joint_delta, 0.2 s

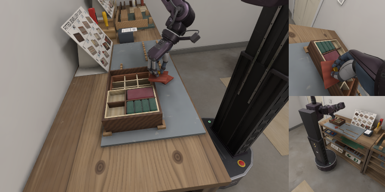R joints 89 22 -124 117 29 -67 107, 445 -1 1003, 2 -1 -100, 98 22 2, 9, tips 13 28 104, 20 49 106, 6 50 105, -8 34 49, -18 33 45. Torso joints 827. Base. Camera 600 443 1319, -15 -72 -68, -96 27 -7

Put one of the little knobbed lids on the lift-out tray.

R524490488367534662371491t501510497i499494498m500495498r500501499l500501499 B500500500
